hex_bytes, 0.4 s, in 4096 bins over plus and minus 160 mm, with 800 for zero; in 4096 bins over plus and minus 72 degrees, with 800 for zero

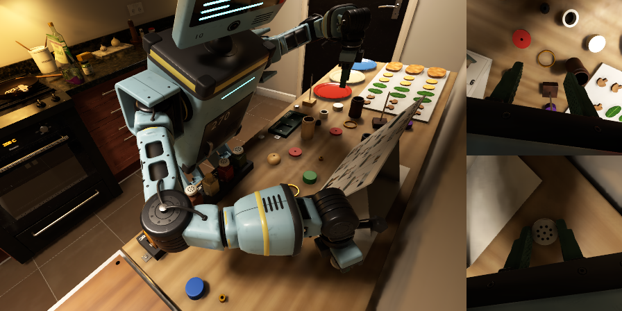R 195 603 304, 23 97 5, 25 -1 -97, 34. L 383 434 918, 1 100 0, 49 -1 87, 58. Base. Camera 1479, -7 64 77, 99 10 0

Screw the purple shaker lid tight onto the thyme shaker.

5296AB4A9800800800C343709497D88057F864472F800800800
